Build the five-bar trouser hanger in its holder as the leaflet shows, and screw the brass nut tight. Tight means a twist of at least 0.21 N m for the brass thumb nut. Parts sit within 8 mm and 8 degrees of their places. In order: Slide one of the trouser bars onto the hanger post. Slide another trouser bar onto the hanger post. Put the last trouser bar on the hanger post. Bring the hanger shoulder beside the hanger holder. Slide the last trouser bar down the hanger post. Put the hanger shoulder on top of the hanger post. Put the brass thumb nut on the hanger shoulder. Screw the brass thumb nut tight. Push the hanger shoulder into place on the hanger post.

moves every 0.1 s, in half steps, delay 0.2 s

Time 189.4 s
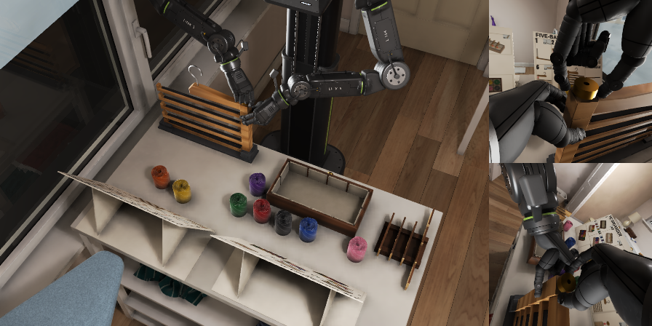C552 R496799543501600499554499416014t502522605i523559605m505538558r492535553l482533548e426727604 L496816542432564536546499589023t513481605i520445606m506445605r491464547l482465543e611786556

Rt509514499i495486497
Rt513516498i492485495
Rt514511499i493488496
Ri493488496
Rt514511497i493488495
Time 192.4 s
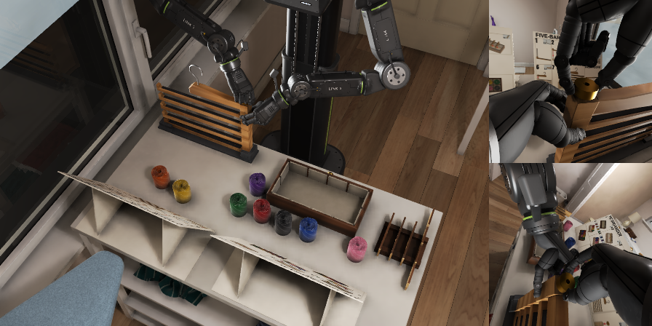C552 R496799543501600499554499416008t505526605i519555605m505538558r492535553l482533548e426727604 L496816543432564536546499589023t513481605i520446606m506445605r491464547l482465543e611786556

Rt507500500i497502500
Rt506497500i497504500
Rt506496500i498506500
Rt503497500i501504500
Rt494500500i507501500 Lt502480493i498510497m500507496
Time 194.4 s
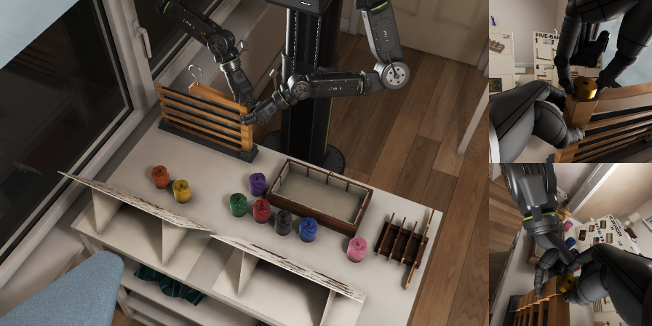C552 R496799543501600499554499416010t505525605i517556605m505538558r492535553l482533548e426727604 L496816542432564536546499589023t513480604i520445606m506444605r491464547l482465543e611786556

Rt507499500i498502500
Rt505497500i498505500
Rt503497500i499505500
Rt497498500i504503500
Rt489502500i511499500
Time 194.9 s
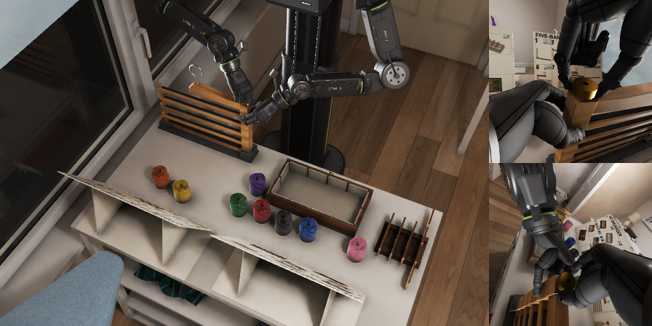C552 R495799543501600499554499416015t512521605i512560605m505538558r492535553l482533548e426727604 L496816543432564536546499589023t513480604i519445606m506444605r491464547l482465543e611786556

Rt485506500i514495500
Rt487508499i511492499
Rt496510499i503491499
Rt507513499i496487498
Rt512515498i492485496
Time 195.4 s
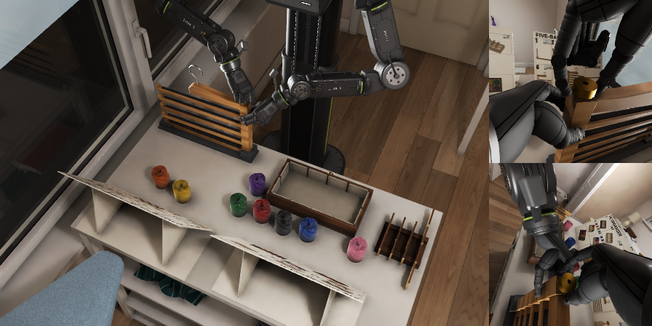C552 R496800543501600499554499416008t497526605i527555605m505538558r492535553l482533548e426727604 L496816542432564536546499589023t513480604i519445606m506444605r491464547l482465543e611786556

Rt514511499i493488496
Rt514510499
Rt514511498i494488495
Rt514512497i494488495
Rt514513496i493488495
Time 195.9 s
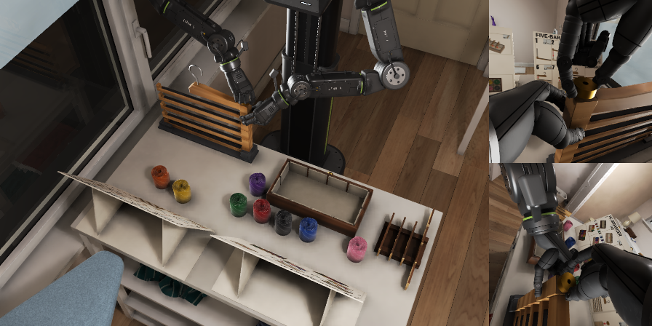C552 R496799543501600499554499416005t501528605i524553605m505538558r492535553l482533548e426727604 L496816543432564536546499589023t513480604i519445606m506444605r491464547l482465543e611786556

Rt514514495
Rt514515495i494486495
Rt514516494
hold
Rt507500500i497501500
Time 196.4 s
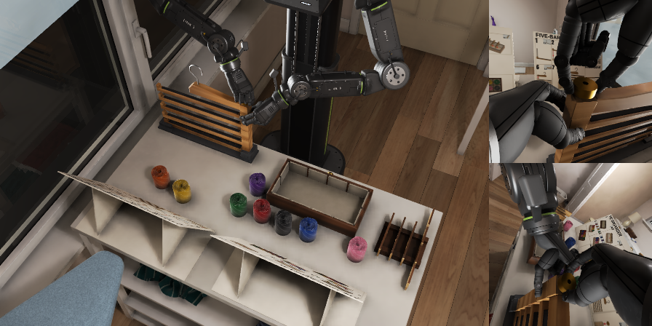C552 R496799543501600499554499416010t505524605i516556606m505538558r492535553l482533548e426727604 L496816542432564536546499589023t513480604i519445606m506444605r491464547l482465543e611786556

Rt505498500i497504500
Rt504497500i498505500
Rt500498500i502504500
Rt492500500i508501500
Rt486504500i514496500
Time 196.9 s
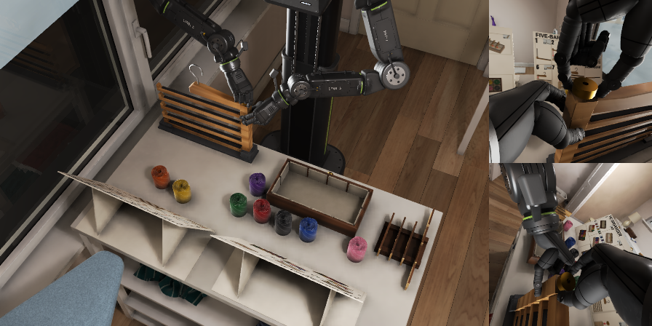C552 R495800543501600499554499416016t513520605i512561606m505538558r492535553l482533548e426727604 L496816542432564536546499589023t513480604i519445606m506444605r491464547l482465543e611786556

Rt485507499i513493499
Rt492509500i507492499
Rt503512500i499489498
Rt511515499i493485496
Rt513515498i492485495
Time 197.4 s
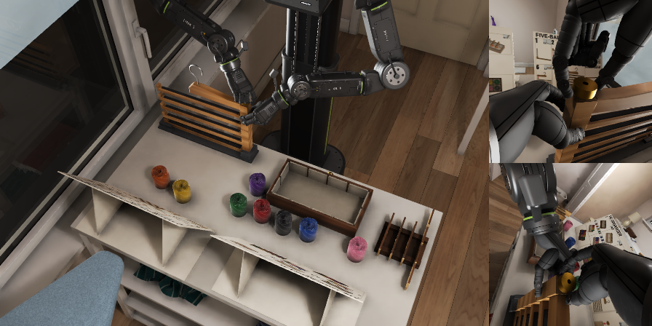C552 R496800543501600499554499416006t497527604i527554605m505538558r492535553l482533548e426727604 L496816542432564536546499589023t513480604i519445606m506444605r491464547l482465543e611786556

Rt514510499i493488496
Rt514510498
Rt514511497i493488495 Lt503481495i499511497m499507498
Rt514512496
Rt514514495i493487494
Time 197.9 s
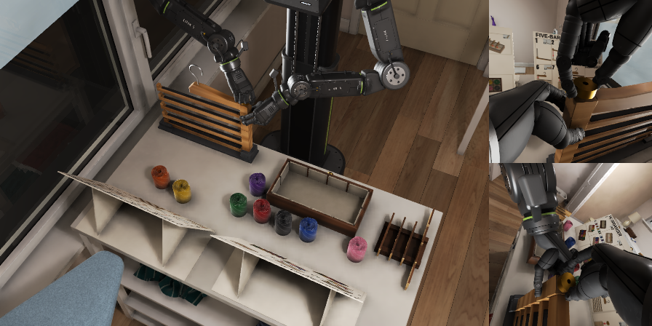C552 R496799543501600499554499416005t501527605i523553605m505538558r492535553l482533548e426727604 L496816543432564536546499589023t513480604i520445606m506444605r491464547l482465543e611786556

R501500503t514515495
Rt514516495i495486495
hold
hold
Rt507498500i498503500
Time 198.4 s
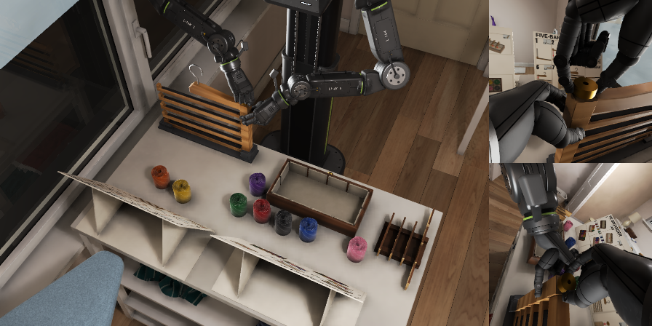C552 R496799543501600499554499416010t506524604i515556605m505538558r492535553l482533548e426727604 L496816543432564536546499589023t513480604i520445606m506444605r491464547l482465543e611786556

Rt506496500i498506500
Rt504496500i500505500
Rt497499500i506503500
Rt489503500i512498500
Rt485506500i514494500
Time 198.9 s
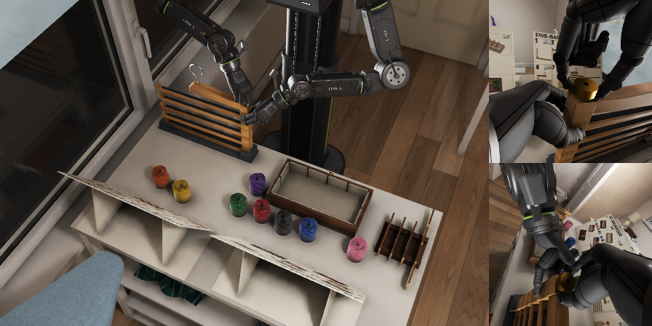C552 R496800543501600499554499416017t512520605i513561605m505538558r492535553l482533548e426727604 L496816542432564536546499589023t513480604i520445606m506445605r491464547l482465543e611786556

Rt488508500i510492500
Rt497511499i501490499
Rt508515499i495487497
Rt513516498i492485495
Rt514511499i493488496
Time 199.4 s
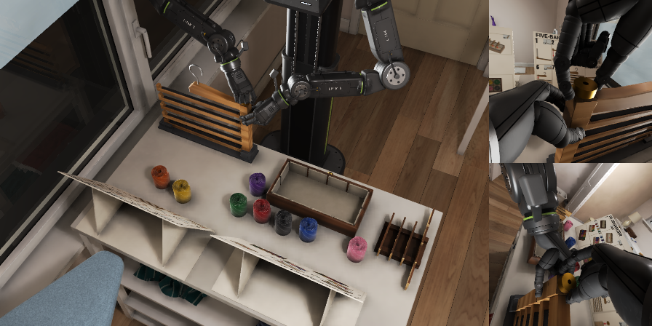C552 R496800543501600499554499416005t498528605i526552605m505538558r492535553l482533548e426727604 L496816542432564536546499589023t513480604i520445606m506444605r491464547l482465543e611786556

hold
Rt514511497i493489495
Rt515512497
Rt515513496i493488495
Rt515514495
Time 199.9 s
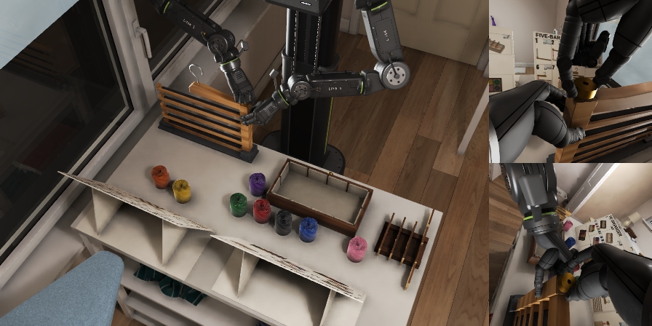C552 R496799543501600499554499416005t500528605i522553605m505538558r492535553l482533548e426727604 L496816542432564536546499589023t513480604i520445606m506444605r491464547l482465543e611786556

Rt515515495i495486495
Rt515516495
Ri498485495
Rt508515496i499487496
Rt507506498i499496498
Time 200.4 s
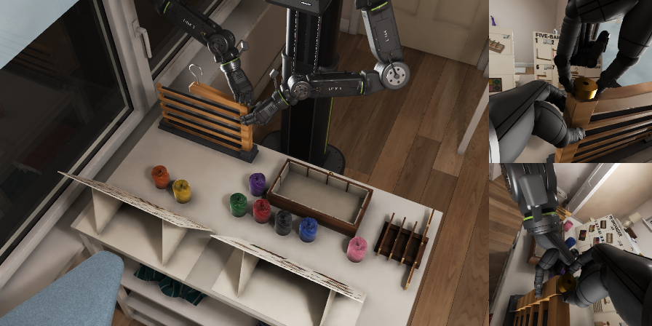C552 R496799543501600499554499416010t506524605i515556605m505538558r492535553l482533548e426727604 L496816542432564536546499589023t513480604i520445606m506444605r491464547l482465543e611786556

Rt507497500i498505500
Rt507496500i499506500
hold
Rt501498500
hold
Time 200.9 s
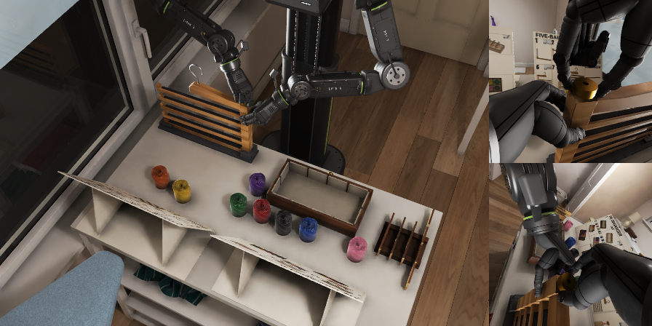C552 R496800543501600499554499416016t513521604i512561605m505538558r492535553l482533548e426727604 L496816542432564536546499589023t513480604i520445606m506444605r491464547l482465543e611786556

Rt500499500
Ri500499500m500500501
Rt500498500m500499503r500499502l500500501
Rm500499503r500499503
R501494503500498500500t499494500i500502500m500499503 Lt503476492i498515495m499510496
R502474501499488502500i501503500m500500502l501500501 Lt505464483i497522492m499517493r500500501l500501501
R502458501501480503500t500496500e506438489 Lt506459477i496525489m499520490
R502462501501482503500 Lt506457476i496526489m498521490
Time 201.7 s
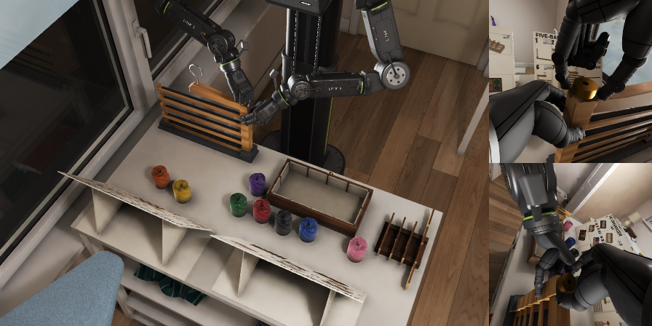C552 R496799543501600499554499416021t513516604i512563605m505536562r492534555l481533549e426726604 L496816542432564536546499589022t513480604i520445606m506444605r491464547l482465543e611786556

Ri500501500 Lr500500499
R501492503500496500500 Lm494519492l500499499
hold
hold
Li496526488m499521489
